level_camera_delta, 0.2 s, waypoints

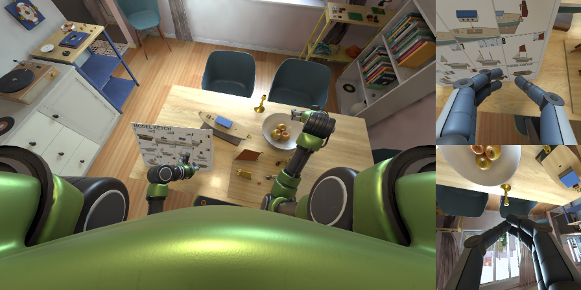R 377 576 425, -12 71 70, -98 1 -18, 0, tips 0 -4 145, 12 5 146, -12 5 146. L -148 747 229, 1 83 55, 95 15 -25, 20, tips 0 19 145, 12 -18 146, -12 -18 146. Base. Head 0 66. Camera 1732, 0 91 41, 100 0 0

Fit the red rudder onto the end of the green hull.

R501500500t500502500i500499500m500499500 L500500500500500500501t500500500i500500500m500500500 B500500462
